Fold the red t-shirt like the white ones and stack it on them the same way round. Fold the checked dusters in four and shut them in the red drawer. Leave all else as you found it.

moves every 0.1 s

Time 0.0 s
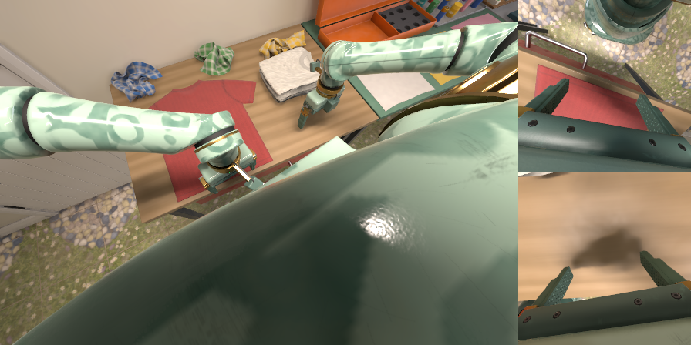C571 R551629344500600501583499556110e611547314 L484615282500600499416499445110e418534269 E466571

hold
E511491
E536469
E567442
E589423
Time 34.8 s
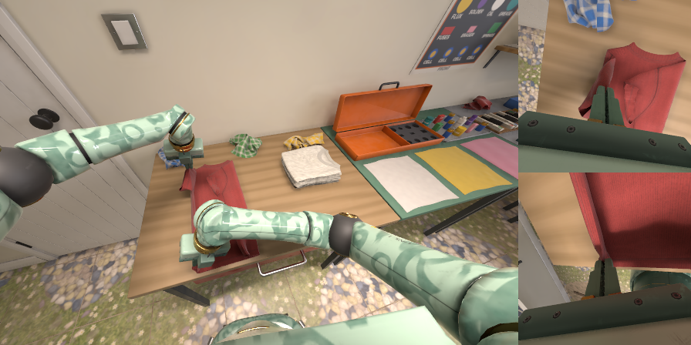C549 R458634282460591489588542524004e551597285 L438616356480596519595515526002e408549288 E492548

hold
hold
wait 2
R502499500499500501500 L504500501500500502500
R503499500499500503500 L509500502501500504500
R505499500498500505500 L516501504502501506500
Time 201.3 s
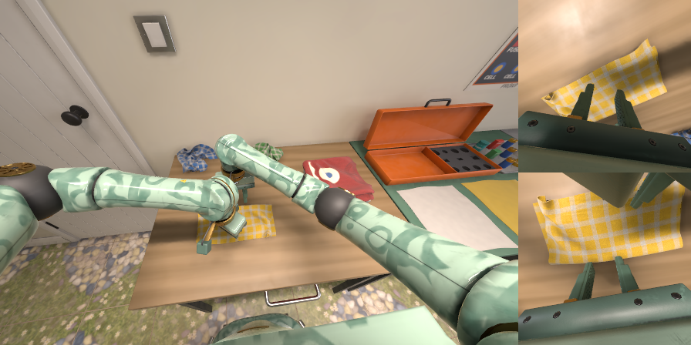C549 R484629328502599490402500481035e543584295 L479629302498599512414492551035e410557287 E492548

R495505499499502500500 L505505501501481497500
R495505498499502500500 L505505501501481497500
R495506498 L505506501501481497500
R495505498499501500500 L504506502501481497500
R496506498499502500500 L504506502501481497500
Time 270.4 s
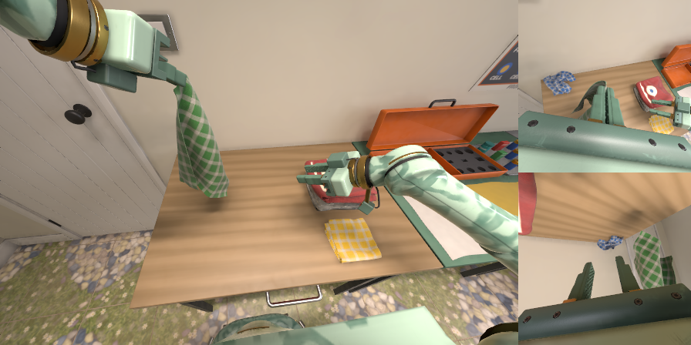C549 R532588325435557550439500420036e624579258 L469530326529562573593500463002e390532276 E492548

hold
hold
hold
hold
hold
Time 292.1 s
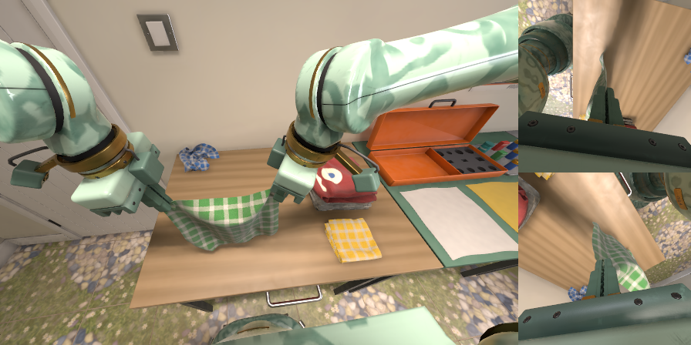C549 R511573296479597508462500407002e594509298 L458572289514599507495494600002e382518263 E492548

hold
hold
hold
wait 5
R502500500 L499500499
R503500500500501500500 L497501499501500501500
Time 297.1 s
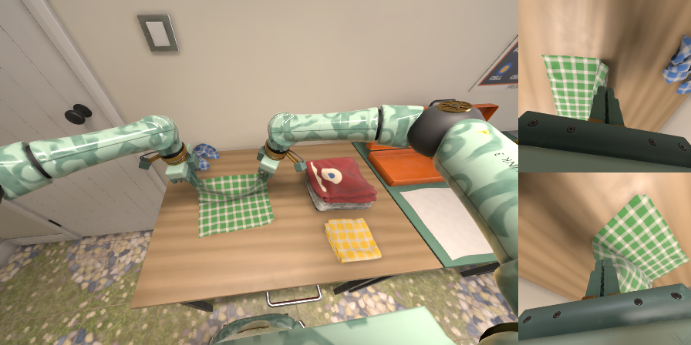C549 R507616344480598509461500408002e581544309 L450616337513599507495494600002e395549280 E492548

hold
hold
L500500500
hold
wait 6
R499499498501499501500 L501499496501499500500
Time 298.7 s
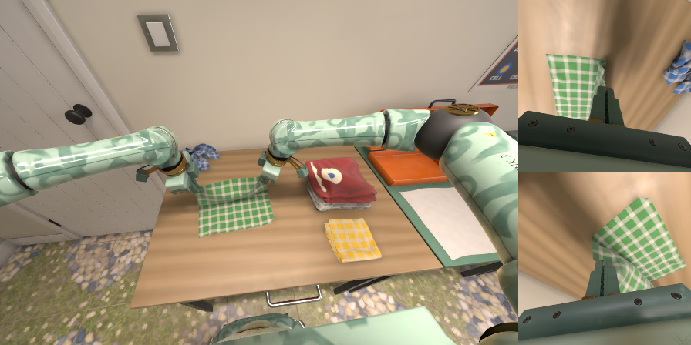C549 R507617342477596516467508406002e584545308 L451617330511598516489485598002e390549276 E492548

R501507491506497502500e508502498 L502507486506497501500
R502508491506497501500 L502508486505497501500
R501508490505497501500 L502509487505498501500
R501509489505498502500 L502509487505498502500
R501510489505499502500 L502510486505498502500
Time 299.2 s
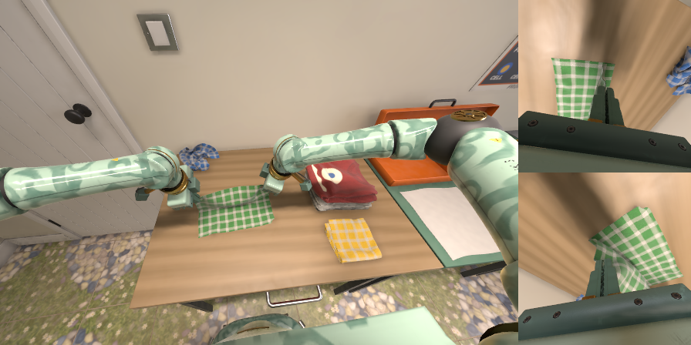C549 R508621336474593524471516406002e588546306 L452621323508596526485475596002e387551272 E492548

R502510489505499501500 L502510487505499501500
R502510489505499501500 L502511488505500501500
R502510489505499501500 L502511487505499501500
R502511488505499501500 L502510487506499501500
R501511488505500502500 L501511487505499501500
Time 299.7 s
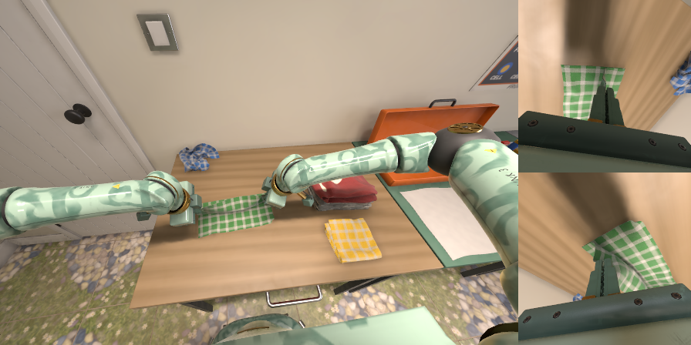C549 R508627331472590532472524407002e591551304 L453627317506593535485466593002e385556269 E492548

R501511488505500502500 L501511488505500502500
R502511488505500501500 L502511488505500502500
R502511488505500501500 L502511488505500501500
R501511488504500501500 L501511489504500501500
R501508490503500501500 L501509490503500501500
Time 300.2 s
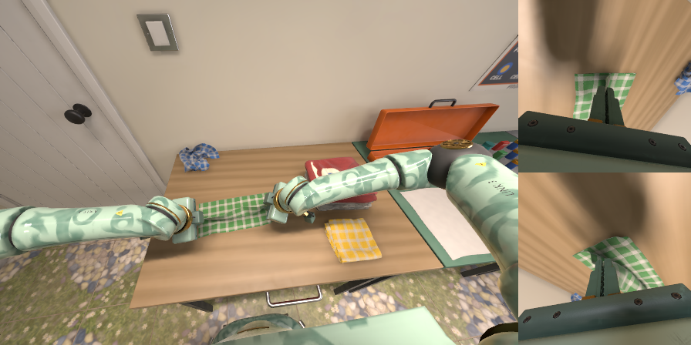C549 R509633325470587539472531409002e593558302 L454633311504591542485459590002e385562267 E492548

R501506493503500501500 L501507493503500501500
R501504496
hold
hold
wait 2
R500500499501500500500 L500501498501500500500
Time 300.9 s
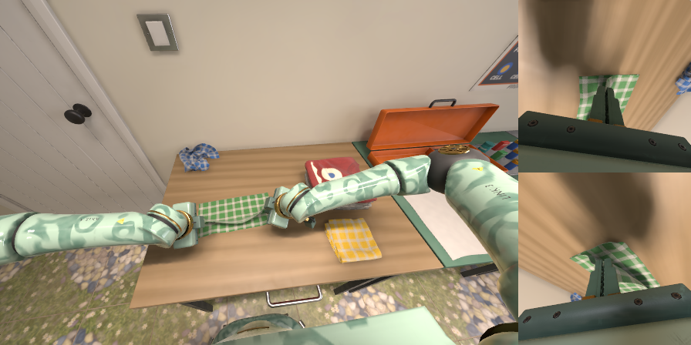C549 R509634323469586541471532410002e593561301 L454634309503590544486457589002e385564266 E492548

R500501497502500500500 L500502497
R501503495503500500500 L501504495502500501500
R501504494503500501500 L501504494504500501500
R501505494504500501500 L501505494504500501500
R501505493504500501500 L501505493504500501500
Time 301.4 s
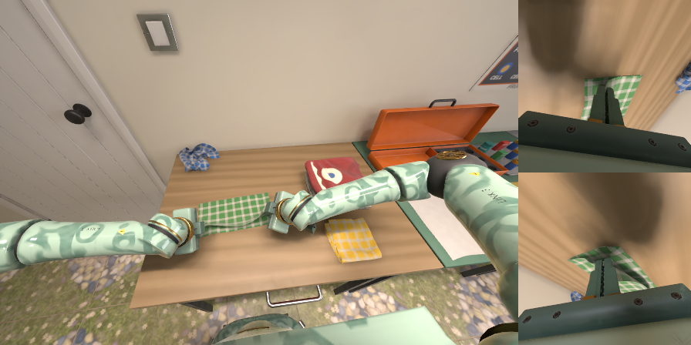C549 R510636321468584545471536411002e594564300 L454636307502588548486453587002e385566265 E492548

R501505493504500501500 L501504493504500501500
R501504493503500501500 L501504494503499501500
R501503494503500501500 L501503495502500501500
R500502496 L501502496502500501500
R500501498
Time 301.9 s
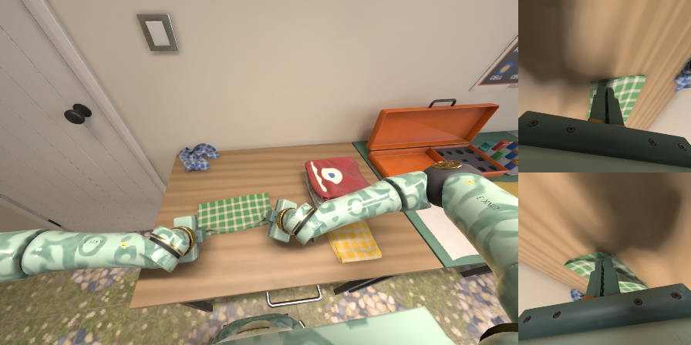C549 R510638318467581549471540413002e595568298 L455638304501585552487448585002e386570263 E492548

hold
L500500500
hold
R500499500500500500510 L500500500500500500510
R500499500500500500507 L500499500500500500507
R500499499500500500504 L500499500500500500504
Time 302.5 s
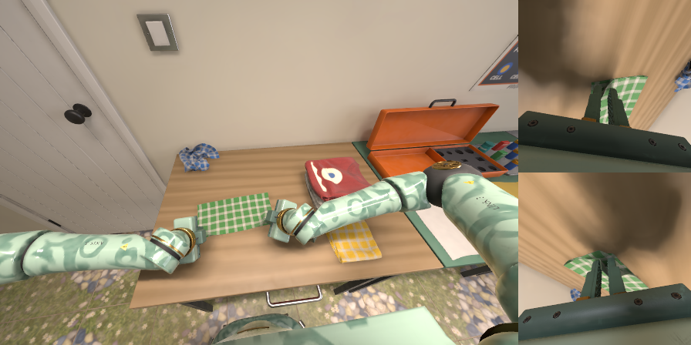C549 R510638318467581549471540413009e595568298 L455639304501585552487448584011e386570263 E492548

hold
hold
R500500500
hold
hold
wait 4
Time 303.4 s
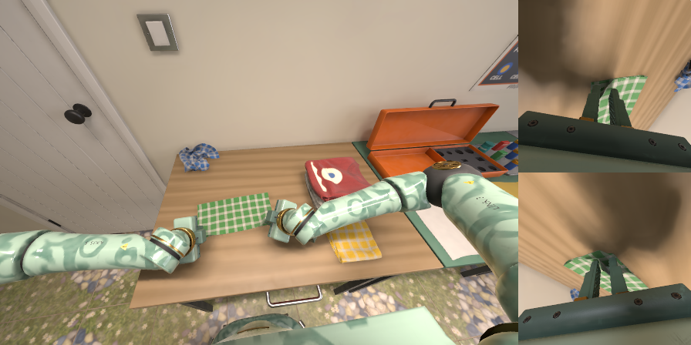C549 R510638318467581549471540413016e595568298 L455639304501585552487448584016e386570263 E492548

R502498496 L500499495
R504497492 L499497491
R505495488 L498494486e495497495
R506492485500500500503 L498492484500500499503e494496494
R507490483499500499500 L499490483e494496494
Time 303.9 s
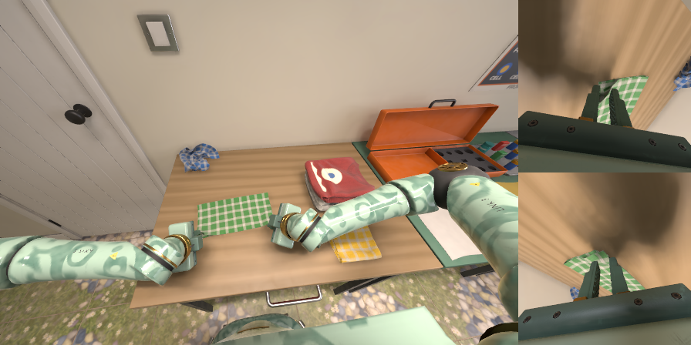C549 R512636313467581549471540413019e597568296 L454636298501585552486448584019e384569261 E492548

R506488484498500499507 L499488484498500500507
R504485488497500499500 L498485488496500499500
R504483492495500498507 L499483492495500499507
R503481496493500498500 L499482495493500498500
R502481497492500498506 L500480498492500498506
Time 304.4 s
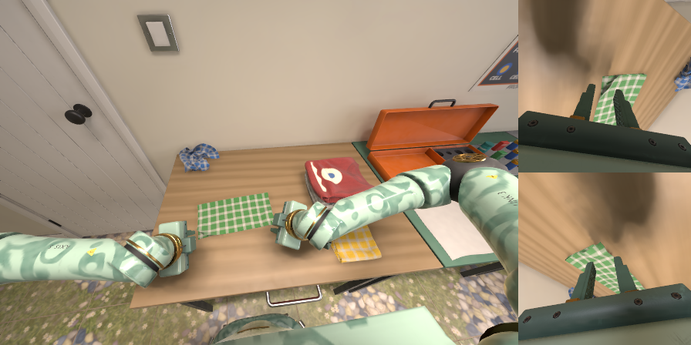C549 R514628308469586542472533410037e600563297 L453628294503589545485456589037e381565260 E492548

R501481498492500498500 L500480500492500498500
R501481498492500498503 L499481501493500498503
R500484499494500498500 L499484501494500498500
R500488499496500498500 L499488501496500499500
R500494499 L500494501498500500500
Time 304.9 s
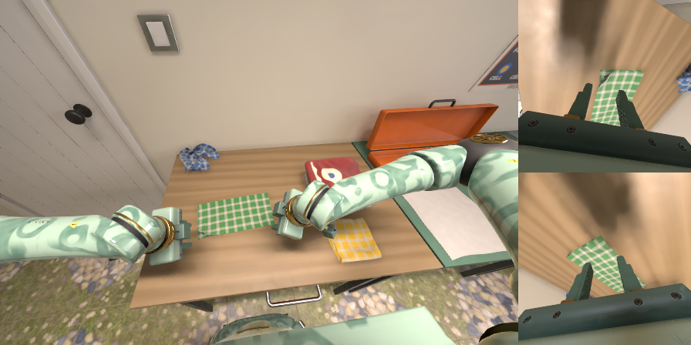C549 R515620308472590532472525407040e599554300 L453620294506593536484466593040e379557261 E492548

L500498500499500500500
hold
hold
R499499504498503499500 L501499500499497499500
R498497509495505499505 L503498501498493498505
R497496514493508498500 L504497503497488497500
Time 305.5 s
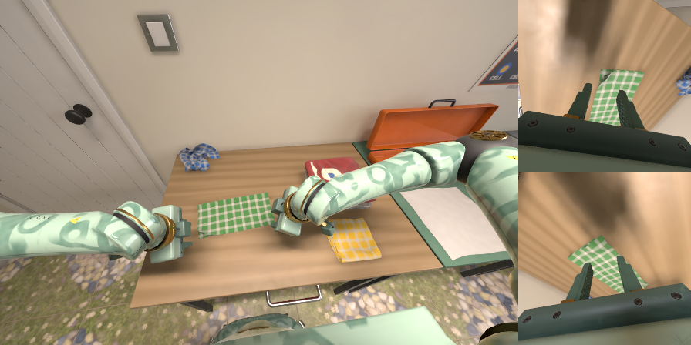C549 R514619309474592530469522407044e598552301 L453620294505594534480468592045e380556263 E492548

R496496516491511497504 L506496504496485496503
R494496517490512497500 L507495504495484495500
R493496517490512497503 L507496504495484495503
R493497517490512497500 L507497504495484496500
R493498516490512497504 L508497504496484496503
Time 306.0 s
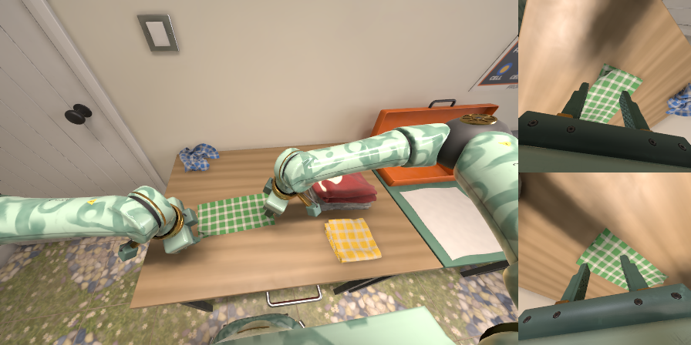C549 R511618318483597518451507413051e590547305 L456618297504596527452478585051e384555268 E492548

R493498515490511498500 L509498504496484495500
R492498514491511498500 L509499504496483495503
R492499514492512497500 L509499504496483496500
R491499514494512497505 L508500504497483497500
R490500515495512498500 L509501504497483498500
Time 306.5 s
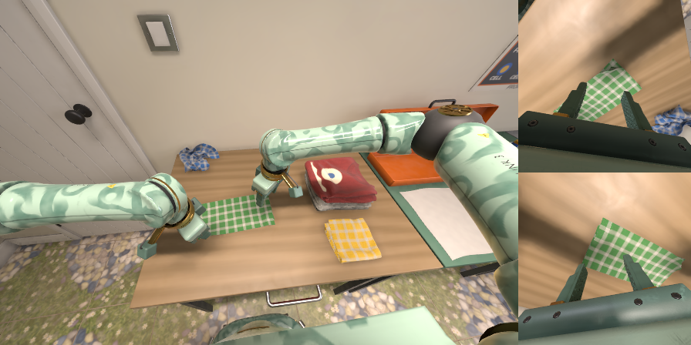C549 R507617326490599504434497425060e581545309 L461617299503598521427488567057e389554273 E492548

R488501515497512498500 L509501505498483498505
R486502514497511498500 L510501505498483498500
R485503513497511498505 L510502505498483498503
R484503512497512498500 L510503505498483498500
R483504511497512498503 L511504505499483498500
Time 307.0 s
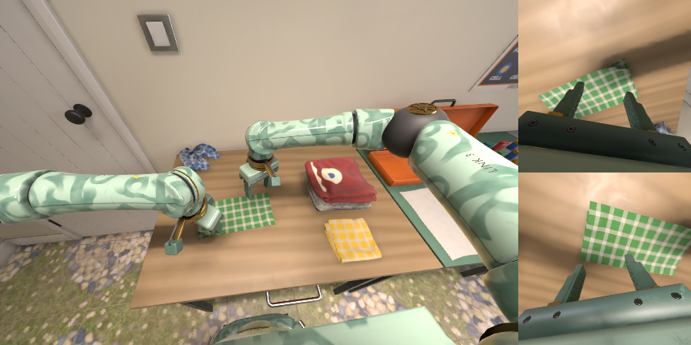C549 R500619333494600499419495441065e569546311 L466619302500598518409492542065e395554279 E492548

R482504509497512498500 L512505505499483498500
R482505507497512498500 L512505506498483498505
R482506505497511498500 L513506507498483498500
R482507503497511498505 L514507508498483498500
R481510500497511497500 L516511508498483497500
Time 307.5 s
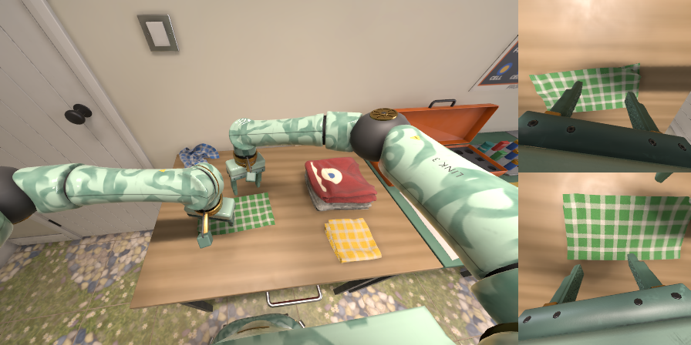C549 R490622337497600493409495460073e555548311 L473622305498599514401496512070e404555284 E492548

R480514498498511497500 L517514509499483497505
R478520496499511497500 L517519510499483498500
R478522496500510497503 L517522511499485498500
R482520495500508497500 L515520509499488498500
R487514496500505498500 L511514507500491499500
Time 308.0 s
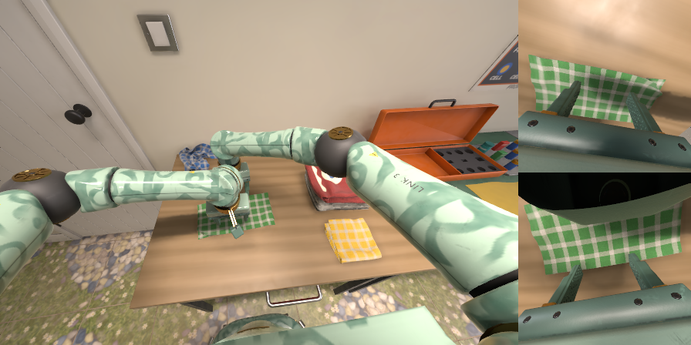C549 R480632335502599490403499477076e538555306 L481632310498599510401499483075e414561287 E492548

R493507498500503499500 L506507503
hold
L500500500500500499500
hold
hold
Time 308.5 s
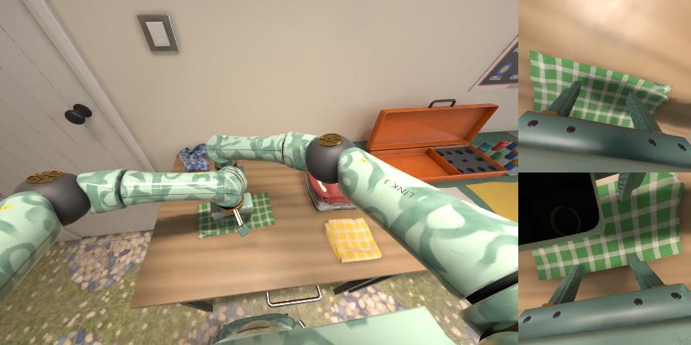C549 R478634335502599489402500480076e535557305 L483634312498599510402500479075e416563287 E492548

R500502499 L501501499
R500505498 L501504498
R500508498501500500500 L501508497
R500509498 L502510496499500500500
R500510498501499501500 L502510496
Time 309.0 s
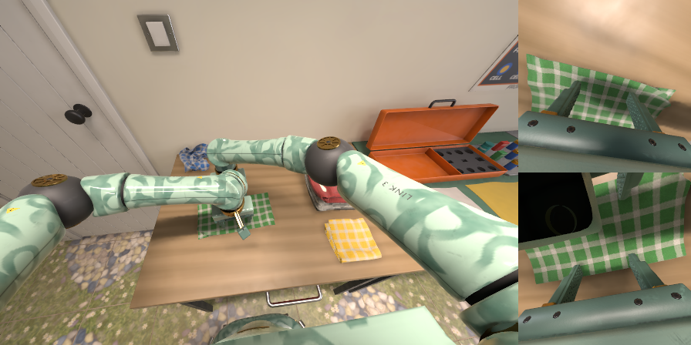C549 R478637335502600490402500480076e535558304 L483637311498600509402500479075e416565287 E492548

R500511498e499503499 L502510497
R500509498 L502509497
R499506498501500500500 L501506498
L501503498
hold
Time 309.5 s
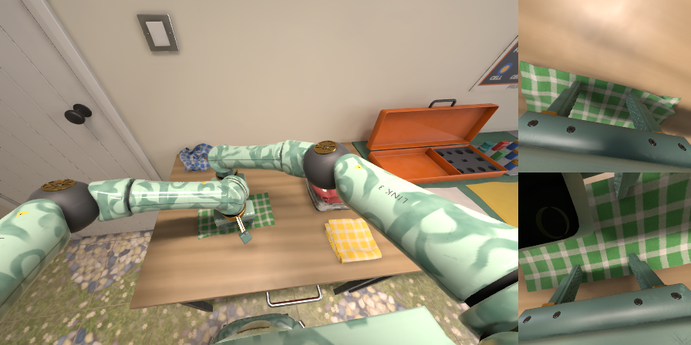C549 R478641334502600491402500479076e535560304 L484641309498600509402500479075e417567286 E492548

hold
hold
R500500500 L500500500
R500502500 L500501500
R500503499 L500502500
R501503499 L500503500
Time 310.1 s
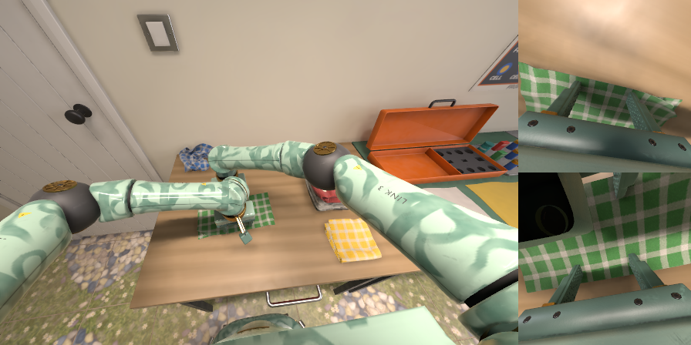C549 R478641334501600492402500479076e534560304 L484642310498600509402500479075e417567286 E492548

R501504499 L499504500
L499504500
hold
L499504500499500500500
hold
